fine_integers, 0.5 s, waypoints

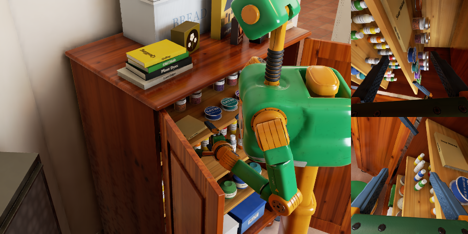R 72 -264 943, 72 50 -49, 67 -68 30, 80. L 221 -153 970, 27 -93 -26, 10 -24 96, 80. Camera 254 989 1814, 6 -83 -56, -100 -6 -3
7202,-26447,94316,-23055,-11951,-15145,8000,22137,-15346,96962,18169,2874,1823,7998

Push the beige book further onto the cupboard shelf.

done
